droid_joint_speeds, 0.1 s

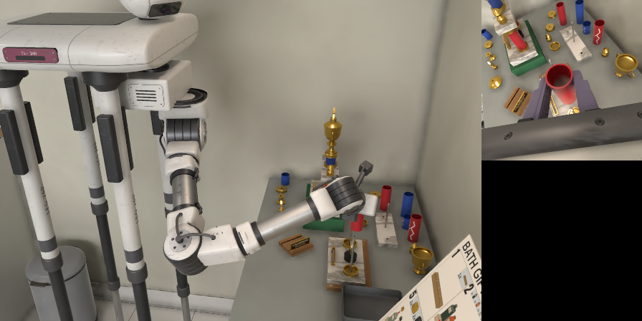R joints 79 65 -74 108 -69 77 -51, 710 -54 228, 20 78 -59, 97 -25 0, 31. Torso joints 666. Base. Camera 625 -1096 856, -19 88 -44, 98 20 -3

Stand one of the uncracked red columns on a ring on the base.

[0.03, -0.01, 0.00, -0.02, 0.01, 0.03, -0.04, 0.76, 0.000, 0.000, 0.000, 0.00]
